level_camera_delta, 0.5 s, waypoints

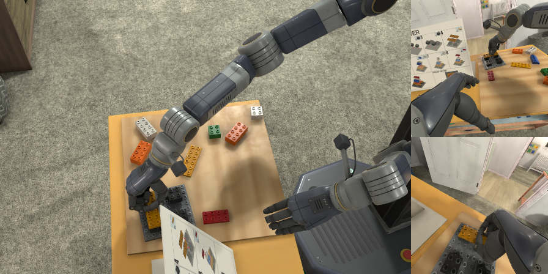R -137 1063 552, 14 94 -31, -96 6 -26, 0, tips 18 39 106, 19 50 106, 7 43 73, -10 40 66, -22 39 59. L 190 983 524, -16 91 39, 92 0 38, 96, tips 15 12 123, 21 -106 124, 4 -106 125, -13 -107 122, -28 -104 102. Base. Camera 1103, 0 81 59, 100 0 0

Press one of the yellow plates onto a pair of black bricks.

R501524502499500509500t503520487i504484489m500500495r500500494l501500495 L499501500500500500500 B500500500
